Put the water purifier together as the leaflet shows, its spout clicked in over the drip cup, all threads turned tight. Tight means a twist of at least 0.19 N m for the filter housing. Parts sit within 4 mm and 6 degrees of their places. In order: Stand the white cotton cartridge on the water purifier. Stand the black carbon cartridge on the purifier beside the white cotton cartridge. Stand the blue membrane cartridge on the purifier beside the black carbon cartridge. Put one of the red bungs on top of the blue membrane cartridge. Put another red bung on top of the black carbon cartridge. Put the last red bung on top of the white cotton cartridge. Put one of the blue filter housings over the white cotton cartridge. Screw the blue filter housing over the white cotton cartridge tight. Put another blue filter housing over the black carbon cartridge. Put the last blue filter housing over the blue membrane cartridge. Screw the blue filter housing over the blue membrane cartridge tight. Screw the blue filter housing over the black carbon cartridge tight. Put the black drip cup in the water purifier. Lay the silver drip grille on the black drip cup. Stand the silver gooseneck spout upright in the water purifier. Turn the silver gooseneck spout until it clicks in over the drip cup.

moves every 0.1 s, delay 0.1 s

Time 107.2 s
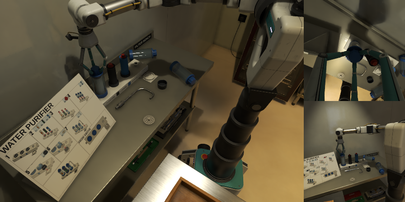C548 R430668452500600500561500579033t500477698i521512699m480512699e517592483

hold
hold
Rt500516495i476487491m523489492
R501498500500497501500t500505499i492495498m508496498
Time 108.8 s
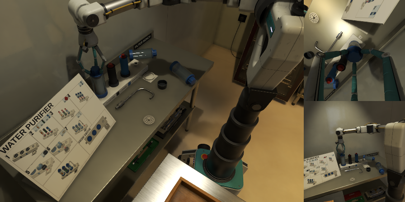C548 R430668452500600500406500534050t500468700i528516699m473516699e517590484

R501498499500430500500
R501498498500430500500e499498497
R501499498501430500500
R501499498501430500500
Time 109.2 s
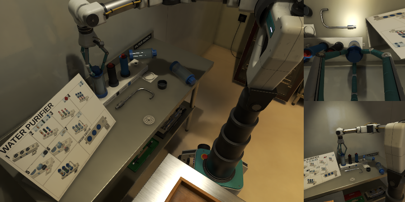C548 R430668452500600500418499442050t500468700i528516699m473516699e517590484

R501499499501429500500e498499496
R501499499500429500500
R501498499500430500500
R502499499500430500500e499499498
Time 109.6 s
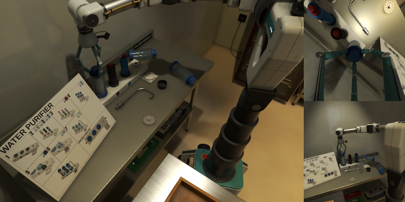C548 R430668452500600500491500400050t500468700i528516699m473516699e517589484

R502499499501430500500
R501499499501431501500
R501499499500437500500
R501499499500447500500e500501498
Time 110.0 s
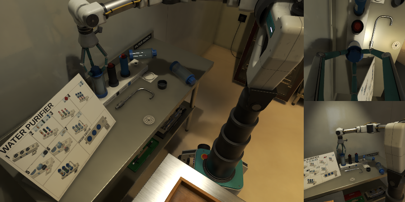C548 R430668452500600500560500420050t500468700i528516699m473516699e517589484

R501498498500465500500
R501498498
hold
hold
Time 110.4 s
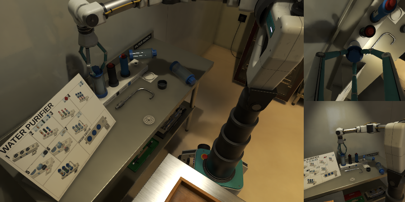C548 R430668452500600500586500449050t500468700i528516699m473516699e517589484

hold
Rt500505500i495498500m504498500
Ri491495500
Rt500505500i496498500m504498500
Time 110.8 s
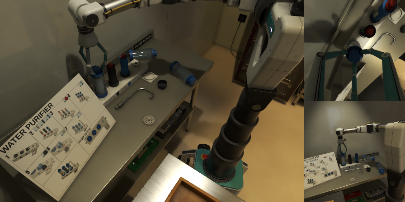C548 R430668452500600500586500449045t500471700i525515699m475515699e517589484

R501499499500502500500t500505500i496498500m504498500
R501499499500516500500t500505500i501500500m504498500
R501499499500533500500t500501500i498499500m501499500
R502499499500550500500t500510497i486492496m511492496e500500499
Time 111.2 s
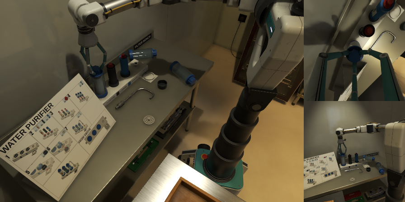C548 R430668452500600500581500441037t500475700i523513700m479513700e517589484

R502499499500561500500t500518494i475487491m521487492
R502499499500566500500t500517494i478488492m519489493
R502499498500568500500t500515495i480488493m518490494e498500497
R502498498500568500500
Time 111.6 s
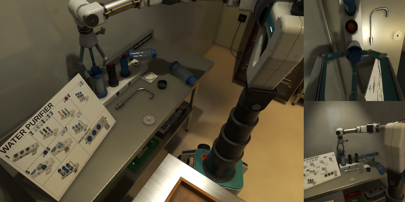C548 R430668452500600500521500402034t500477699i520512699m480512699e517589484

R501498498500569500500t500516495i479487492m520490493
R501498498500569500500
R501498498500569500500e500502497
R501498498500569500500
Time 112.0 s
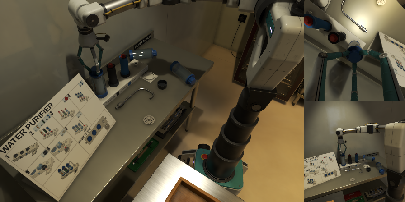C548 R430669452500600500442500419034t500477699i521512699m480512699e517590484

R501498498500569500500
R501499498500569500500t500518495i476487491m521489493e500502497
R501498498500569500500t500520494i473485489m524487491
R501498498500569501500t500523492i470483487m527486489
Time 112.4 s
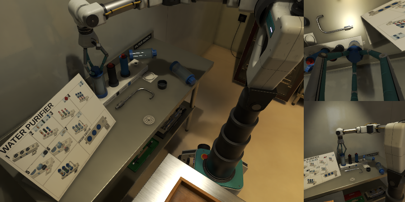C548 R430669452500600500401500489034t500477699i521512699m480511699e517590484

R500498498500569501500t500524492i468482486m529485488e500501499
R500498498500568500500i469482487
R500498498500568500500
R500498499500569500500e499500497
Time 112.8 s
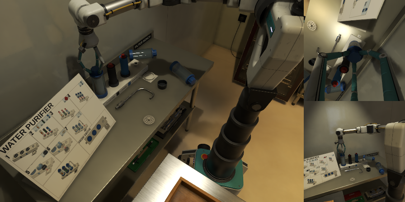C548 R431669452500600500425500566033t500477698i520512699m480511698e517591484

R500498499500568501500
R500498499500562501500
R500498499500553500500i465488487m525480489
R500498500500535500500t500521493i463493487m522474489
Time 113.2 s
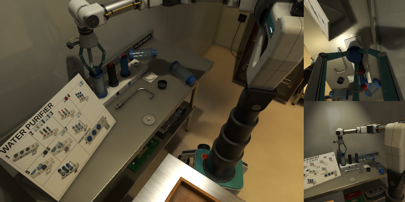C548 R431669452500600500493500600033t500479698i524504699m486519698e517591484

Ri462498487m518471489
Rt500519494i463500488m516470490
Ri463501488m515469490
Rt501518494i462503488m514468490
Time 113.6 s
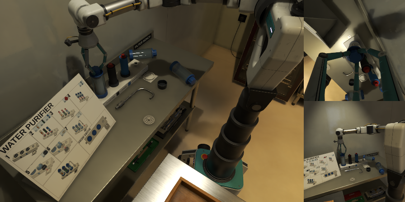C548 R430669451500600500515500599033t500479698i523504699m486519698e517592483

R501498500500503500500t501518494i462504488m514467490
R501498500500515500500t501518495i462505488m513466490
R501498500500526500500t501519494i461504488m514465489e501499499
R501498500500524500500
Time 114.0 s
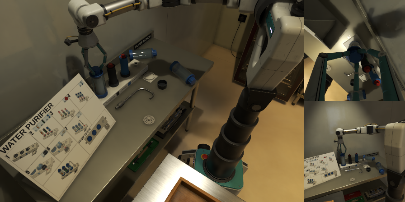C548 R430669452500600500523500597032t500479698i523504698m485519698e517592484

R502498500500515501500t501518494i463507489m512464489
Rt501517495i464509490m510464490
Rt501516495i465509490m508465491
R501498500t501516496i466509491m507466492
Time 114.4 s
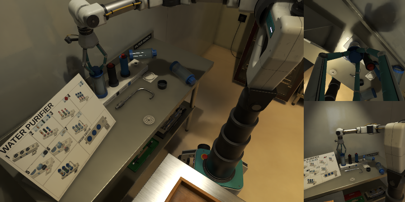C548 R430669452499600500537501593033t500478698i523501698m488521698e518592484

Rt501512497i476502494m509478495
Rt500504499i492501499m503492499
Rt500500499i501501500m499500500
Rt500499500i501502500m498500500
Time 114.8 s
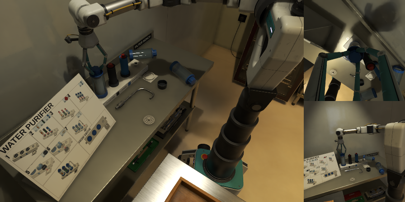C548 R430669452499600500538501592035t500477698i524499698m488522698e518592484

Rt500499500i501503500m497500500
Rt500499500i501503500m497500500
Rt500495500i505507500m493501500
Rt500490500i508512501m488499501
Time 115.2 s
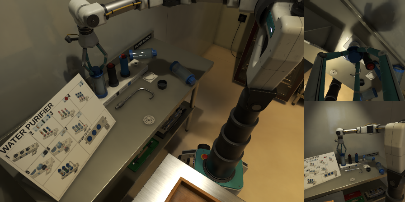C548 R430669452499600500539501592040t500474699i526502698m485522698e518592484

Rt500490501i504512501m489497501
R502496498t500497501i499508501m493496501
R502487498t500496500i502506500m492500500
R503477499t500491500i508507500m489503500
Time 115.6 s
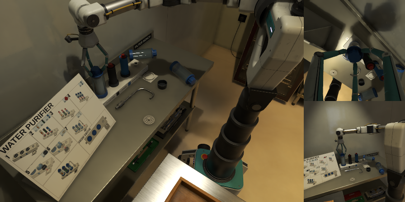C548 R430668452499600500540500592055t500465699i530516700m473519699e518592484

R507471502501499499500t500485500i513509500m485506500
R515471507501498499500t500484500i514509500m485508500
R530477517502496499500t500484500i515509500m485509500e515489535
R545486528503495499500t500485500i514508500m486508500e527492553
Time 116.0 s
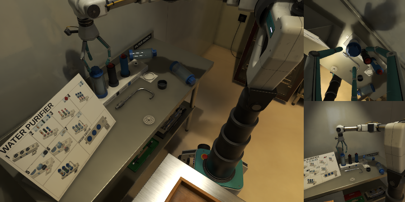C548 R433659454500600501538499592092t500447699i545526700m455526699e519588487

R558495536504493498500i509505500e533496559
R564501538504491498500t500496500e540501560
R565506539504490498500i501501500e543504556
R564509540505490498500e545504551
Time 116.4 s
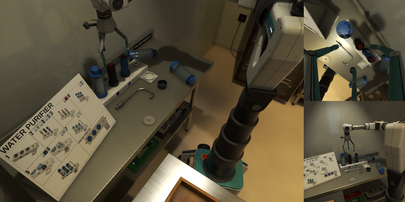C548 R453658467500600505530495595117t500435699i557532700m444533699e530586508

R562511543506489497500e545503545
R558512546506489497500e548504542
R551513552506489498500e550503539
R545514558506489498500e549503534
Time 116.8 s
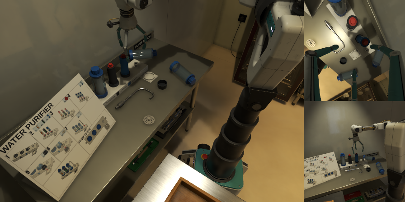C548 R474662484501599512517488598117t500435699i557533700m444533699e546587525

R536514563506488499500e549503530
R527513567506488499500e546504525
R516514570506489499500e538502519
R507514572507489499500
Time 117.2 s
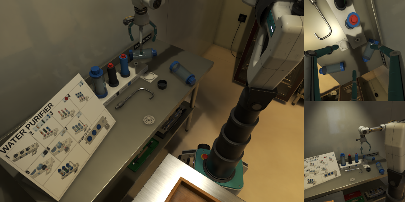C548 R485667507500598519502481598117t500435699i557533700m444533699e564588537

R501517572507490500500
R498522570506490500500
R498532564505491501500
R498541556505491501500
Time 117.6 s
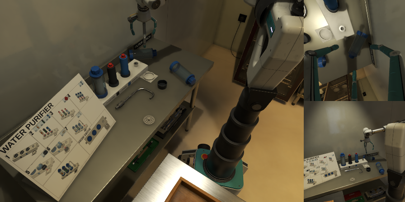C548 R485674533497597526490474596117t500435699i557533700m444533699e573589541

R499547539505493501500e505514500
R500546523504495501500e499514498
R500537509e496512497
R500526502
